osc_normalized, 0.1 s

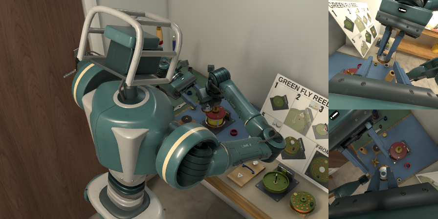R 438 104 198, 14 40 -91, 94 -33 -1, 19. L 435 144 196, 9 -92 -37, -99 -10 0, 58. Base. Camera -523 -843 1336, 47 60 -65, 76 -65 -4

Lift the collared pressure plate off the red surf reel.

[0.000, 0.000, 0.000, 0.000, 0.000, 0.000, 1.00, 0.001, -0.015, -0.012, 0.000, 0.000, 0.000, -0.06, 0.000, 0.000, 0.000]
